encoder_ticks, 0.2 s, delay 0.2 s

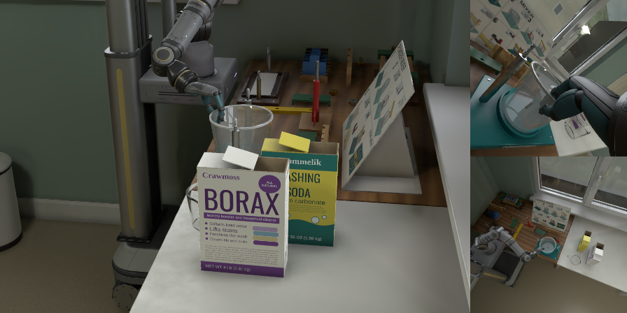R joints 53 47 -47 92 107 71 -115, 243 -517 121, 38 -18 -91, 80 -44 42, 0, tips 12 31 104, 17 41 105, 3 43 105. Torso joints 485. Base. Camera 589 -2226 821, -16 89 -42, 99 17 -1
2650,2585,1516,3092,3264,2856,738,0,12,31,104,17,41,105,3,43,105,485,0,0,2048

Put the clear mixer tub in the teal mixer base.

2657,2598,1527,3096,3278,2857,719,0,18,63,87,16,22,94,4,32,98,485,0,0,2048
